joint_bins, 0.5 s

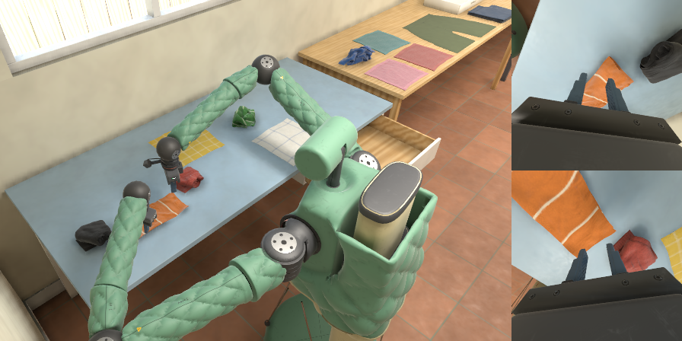R joints 118 10 -110 103 -74 72 28, 672 170 896, 14 -3 -99, 85 -51 14, 36. L joints 96 78 -85 130 88 -88 -17, 605 388 888, 23 -3 -97, 91 36 21, 36. Torso joints 461. Base. Camera -353 895 2031, 48 -58 -66, -78 -63 -1

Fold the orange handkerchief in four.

123 120 123 99 150 133 166 101 129 121 127 127 133 121 192 101 130 128 128 128
